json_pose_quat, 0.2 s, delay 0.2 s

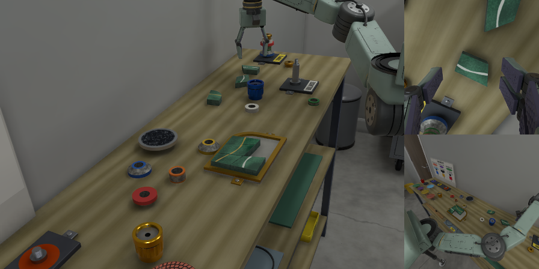R 757 -345 81, -1 1 -100, 80 60 0, 74. Base. Camera 114 868 526, 51 -71 -49, -83 -56 -6
{"arm": {"position": [0.757, -0.345, 0.081], "rotation": [0.007, -0.448, -0.894, -0.005], "gripper": 0.074}, "base": [0.000, 0.000, 0.000]}

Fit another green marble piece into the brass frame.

{"arm": {"position": [0.765, -0.360, 0.055], "rotation": [-0.002, -0.441, -0.898, -0.001]}}
